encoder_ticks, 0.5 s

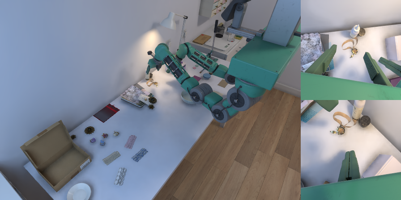R joints -12 11 51 50 160 102 101, 636 -51 76, 39 29 -87, 83 -51 20, 0. L joints -12 24 54 36 150 105 140, 680 73 138, 42 -15 -89, -33 -94 0, 80. Torso joints 234. Base. Camera -135 1065 993, 48 -57 -67, -76 -65 1
1911,2168,2631,2614,3865,3214,3193,0,1906,2316,2664,2454,3753,3246,3644,80,234,0,0,2048

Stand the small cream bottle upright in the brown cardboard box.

1911,2170,2628,2613,3867,3210,3191,0,1898,2479,2527,2363,3800,3150,3679,80,234,0,0,2048
